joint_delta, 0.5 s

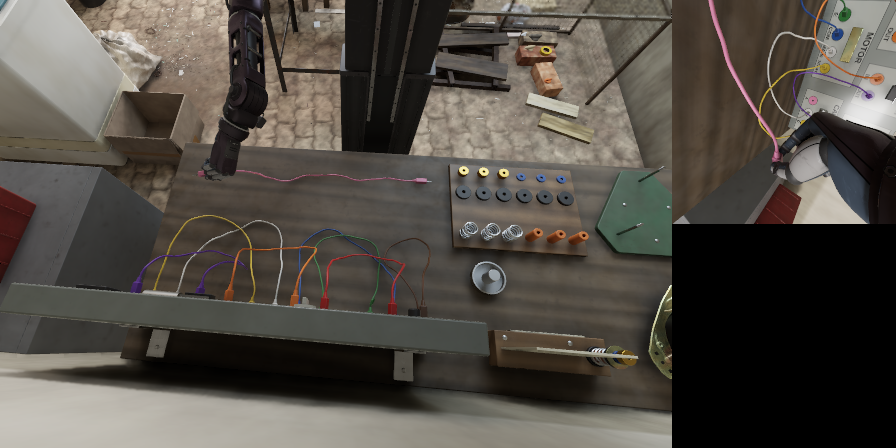R joints -35 32 4 113 -28 -45 -4, 301 -412 104, 15 -83 -53, 93 30 -20, 1, tips 12 29 104, 13 49 106, 6 37 54, -9 36 47, -18 36 43. Torso joints 887. Base. Camera 651 -64 739, -36 -6 -93, -9 100 -3

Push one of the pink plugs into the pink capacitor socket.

R615659332494611449288499t502518493i503482493m500501499r500500500l500500500 B500500500
